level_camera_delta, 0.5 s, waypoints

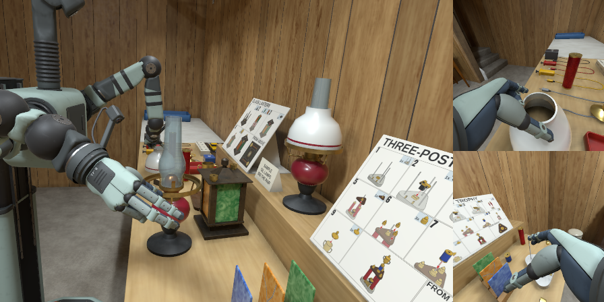R -79 203 426, 74 58 35, 44 -2 -90, 81, tips 12 -10 103, 20 89 104, 5 90 105, -8 34 55. L -315 381 1470, 38 72 58, 84 -1 -54, 59, tips 12 10 103, 13 -85 105, 5 -37 63, -9 -34 55. Base. Camera 502, 2 25 97, 100 -8 0

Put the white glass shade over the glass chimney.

R500500499t500500500i501500500m500500500r500500500 L505514509500500500499t500500500i500497499m500501501r500500500 B500500500
